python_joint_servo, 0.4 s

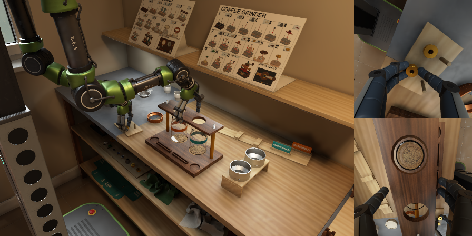R joints 14 -2 101 10 -60 164, 510 -313 1003, 0 0 -100, -100 1 0, 101, tips 0 -60 145, 12 58 146, -12 58 146. L joints -47 -3 75 -42 -64 -94, 376 1 848, 0 0 -100, 93 38 0, 17, tips 0 17 145, 12 -16 147, -12 -17 147. Torso joints 844. Base. Camera -247 -1043 1623, 58 62 -52, 73 -68 0
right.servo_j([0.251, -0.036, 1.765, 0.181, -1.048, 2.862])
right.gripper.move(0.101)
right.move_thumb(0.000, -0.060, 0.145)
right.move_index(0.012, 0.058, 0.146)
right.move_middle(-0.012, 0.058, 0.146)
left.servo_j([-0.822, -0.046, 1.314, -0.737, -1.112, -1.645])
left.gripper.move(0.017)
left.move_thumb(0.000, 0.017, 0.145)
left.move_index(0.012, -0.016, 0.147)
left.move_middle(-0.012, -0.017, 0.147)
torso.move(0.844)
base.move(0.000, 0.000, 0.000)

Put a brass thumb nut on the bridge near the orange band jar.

right.move_thumb(0.000, -0.059, 0.146)
right.move_middle(-0.012, 0.059, 0.146)
left.servo_j([-0.829, -0.059, 1.461, -0.702, -1.228, -1.721])
left.gripper.move(0.002)
left.move_thumb(0.000, 0.008, 0.142)
left.move_index(0.012, -0.008, 0.144)
left.move_middle(-0.012, -0.009, 0.144)
